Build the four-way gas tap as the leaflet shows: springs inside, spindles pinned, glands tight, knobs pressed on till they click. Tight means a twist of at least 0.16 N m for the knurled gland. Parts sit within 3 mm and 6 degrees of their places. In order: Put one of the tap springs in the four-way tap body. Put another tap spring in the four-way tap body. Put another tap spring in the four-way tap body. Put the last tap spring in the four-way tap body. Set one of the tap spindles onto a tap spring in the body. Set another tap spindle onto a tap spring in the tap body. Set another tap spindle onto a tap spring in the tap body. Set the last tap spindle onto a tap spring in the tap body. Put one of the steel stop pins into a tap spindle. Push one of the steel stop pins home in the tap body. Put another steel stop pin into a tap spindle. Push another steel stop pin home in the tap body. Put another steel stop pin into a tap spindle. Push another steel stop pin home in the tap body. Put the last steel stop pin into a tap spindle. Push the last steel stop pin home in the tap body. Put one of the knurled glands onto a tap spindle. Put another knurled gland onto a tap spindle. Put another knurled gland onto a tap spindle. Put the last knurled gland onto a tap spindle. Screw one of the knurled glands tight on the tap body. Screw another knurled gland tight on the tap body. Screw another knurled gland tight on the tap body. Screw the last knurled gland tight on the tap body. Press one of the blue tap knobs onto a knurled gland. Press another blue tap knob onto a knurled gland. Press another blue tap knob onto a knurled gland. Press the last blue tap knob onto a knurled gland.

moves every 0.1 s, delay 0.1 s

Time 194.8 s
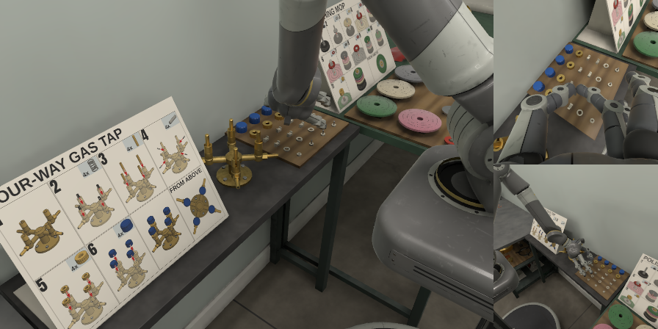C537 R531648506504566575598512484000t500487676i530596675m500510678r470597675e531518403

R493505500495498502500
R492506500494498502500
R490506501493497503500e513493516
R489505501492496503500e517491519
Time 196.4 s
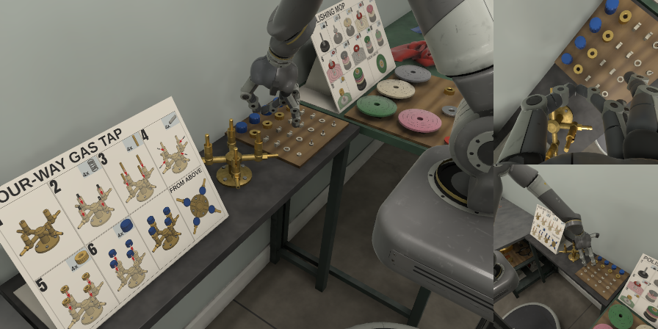C537 R513645505480593530598520503000t500488675i530594676m500510677r470594676e550509419

R498491501495496500500t500505498m500492497
R499493500496497500500t500504498i500502500m500493497r500501500
R499496500t500505498m500492496r500502499
R500498500499499500500t500504498i500501499m500493497
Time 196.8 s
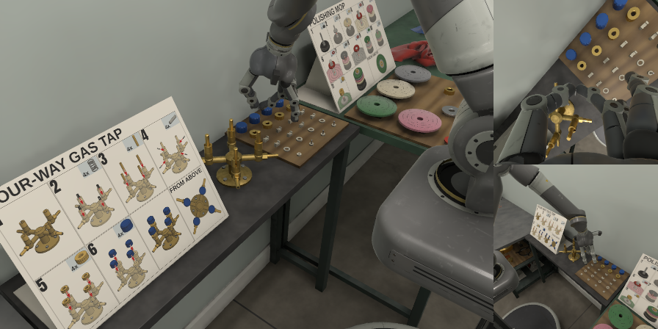C537 R512642505478595523598521507000t500487676i530596676m500510678r470595676e551509420

R500499500i500501499r500502499
hold
hold
R496502499497499501500
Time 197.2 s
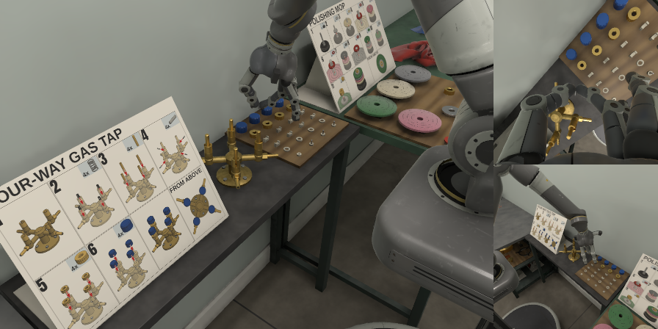C537 R512642505478595523598521507000t500487675i530597675m500510678r470597675e551509420

R491505498493497502500
R486510498490496502500
R482512497488495502500t500505498m500492497
R481512496487495503500
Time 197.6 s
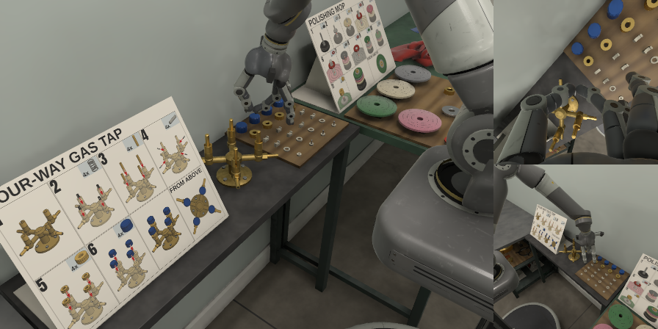C537 R506646503475596508596524510000t500487675i530597675m500510678r470597675e549514428

R481512497486495503500t500506498i500499500m500490496r500499501
R482512497487494503500t500507497i500499501m500488495
R482513496488495503500t500508497i500498501m500487494r500498501
R485511493491497502500t500509496m500485493
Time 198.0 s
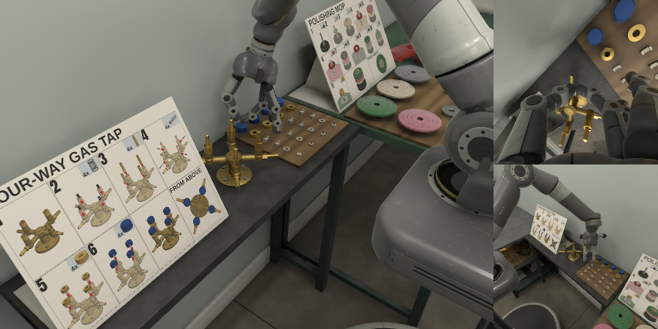C537 R498651501471595487595530511000t500488675i530596676m500510678r470596676e545523439

R490508491495498501500t500510495m500484492
R494506490t500509496m500486494r500499500
R495504493t500505498i500499500m500492496
R497502496500500501500t500504499i500501500m500493497
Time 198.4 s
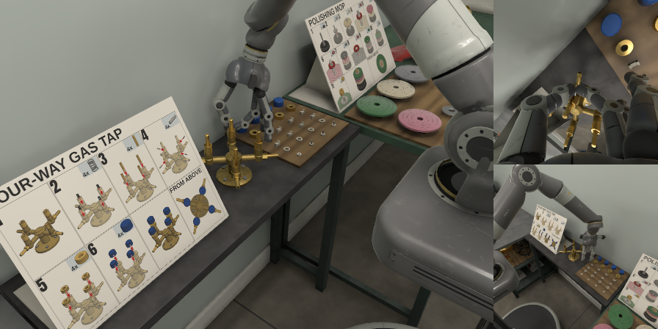C537 R494654498471594482594531512000t500488675i530594676m500510678r470594676e544525440

Ri500502499r500502499
hold
Ri500502499r500503499
hold
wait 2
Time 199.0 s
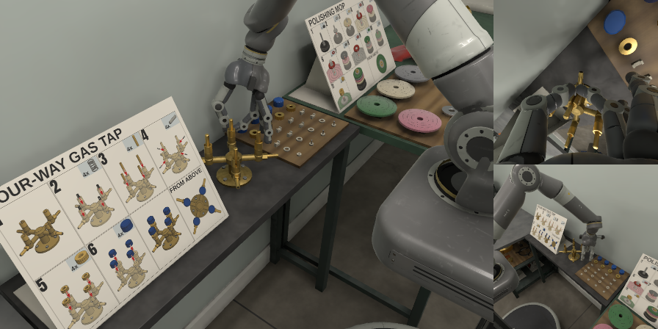C537 R494654497470594482594532512000t500487676i530597675m500510678r470598675e544525440

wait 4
R500499499
hold
R500499498
hold
R500500499
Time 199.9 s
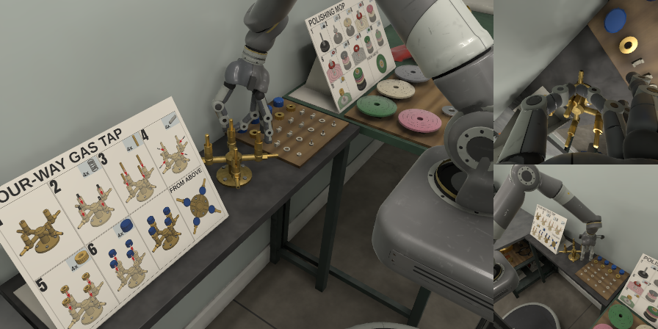C537 R494654496470594482594532512000t500487676i530597675m500510678r470598675e544525440

R500500499
R500500498
R500500498
R500500498
hold
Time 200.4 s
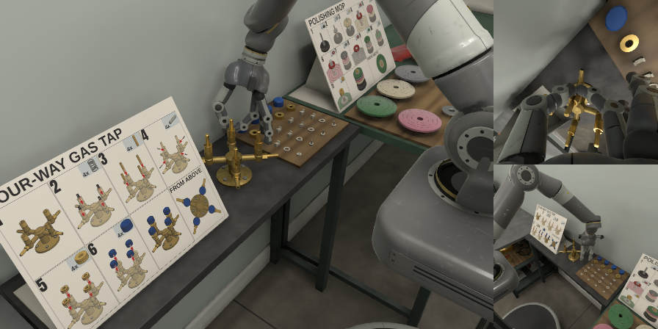C537 R494654496470594482594532512000t500487676i530597675m500510678r470598675e544524439

R500500499
R501500498
hold
R500500499
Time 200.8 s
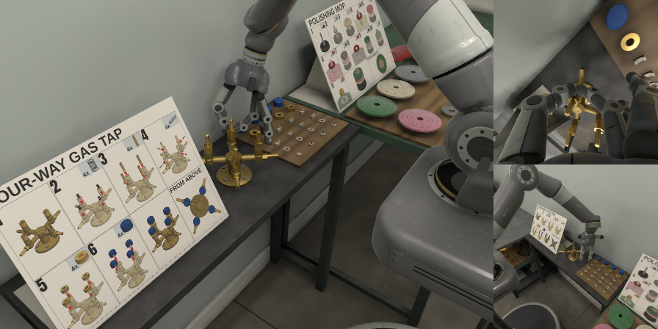C537 R494654495470594482594532512000t500487676i530597675m500510678r470598675e544524439

R500500499
R500500498
hold
R500500499
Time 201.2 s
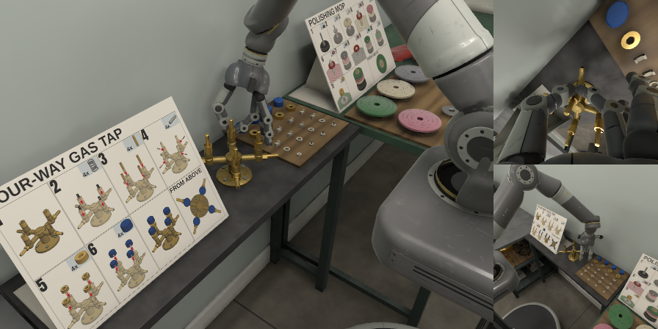C537 R494654494470594482594532512000t500487676i530597675m500510678r470598675e544524439

hold
hold
hold
hold
hold
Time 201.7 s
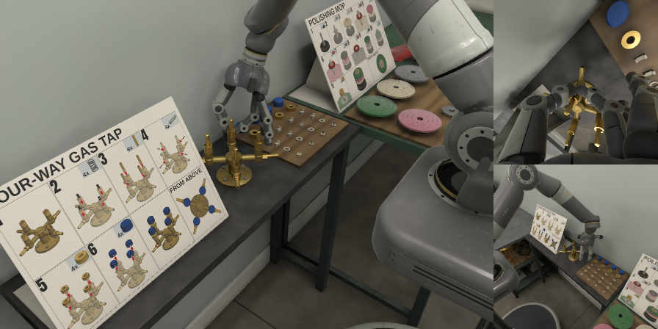C537 R494654494470594482594532512000t500487676i530597675m500510678r470598675e544524439

hold
Rt500505498
Rt500506497i500499500m500490496r500499500
R501500499t500507497m500489495r500498501
R501500498t500508496i500498501m500487494
Rt500509496m500485494
R500499497t500510496m500484493r500499501
